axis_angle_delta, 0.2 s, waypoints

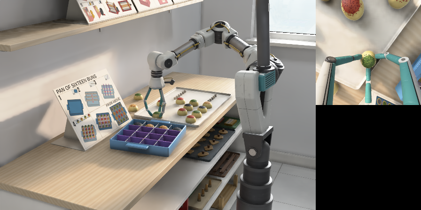R 592 -80 29, 0 0 -100, -16 99 0, 42, tips 0 -27 199, 24 14 199, -23 13 199. Base. Camera -609 1709 821, 53 -79 -33, -83 -55 0

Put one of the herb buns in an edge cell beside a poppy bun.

position: 0.0 0.0 2.1; gripper: 2.7; thumb: 0.0 0.6 -0.2; index: -0.8 -0.5 -0.2; middle: 0.9 -0.5 -0.3
base: 0.0 0.0 0.0
